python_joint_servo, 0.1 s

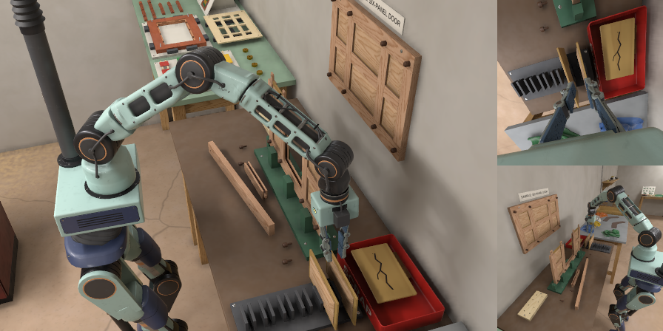R joints 22 49 -19 74 18 57 -138, 551 -340 973, 6 -2 -100, 100 6 6, 24. Torso joints 409. Base. Camera 199 -1180 1953, 14 77 -62, 98 -21 -5
arm.servo_j([0.388, 0.851, -0.334, 1.283, 0.317, 0.999, -2.400])
arm.gripper.move(0.024)
torso.move(0.409)
base.move(0.000, 0.000, 0.000)

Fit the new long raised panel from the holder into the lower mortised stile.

arm.servo_j([0.397, 0.864, -0.341, 1.333, 0.290, 0.979, -2.412])
